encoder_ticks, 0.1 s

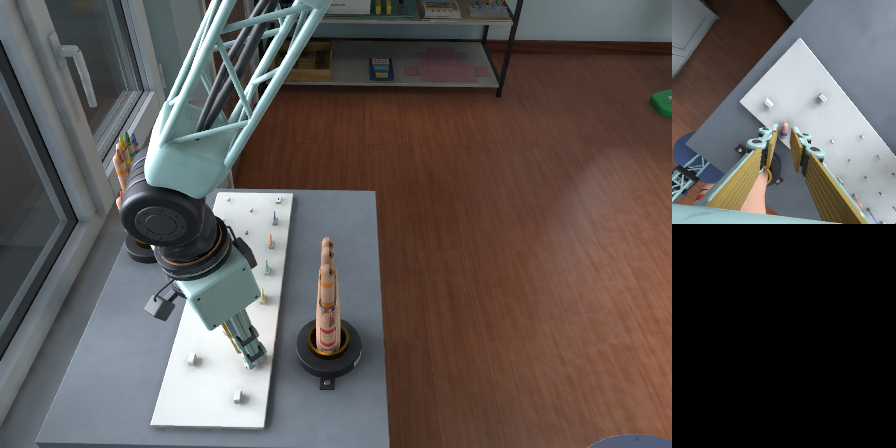R joints 3 69 80 -10 40 -33, 885 -79 842, -14 -11 -98, 62 -78 0, 25. Torso joints 329. Base. Camera 741 404 1544, 1 -74 -67, -100 -2 1
2079,2827,2960,1932,2498,1673,25,329,0,0,2048

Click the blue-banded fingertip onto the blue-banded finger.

2080,2840,2957,1929,2488,1675,25,329,0,0,2048
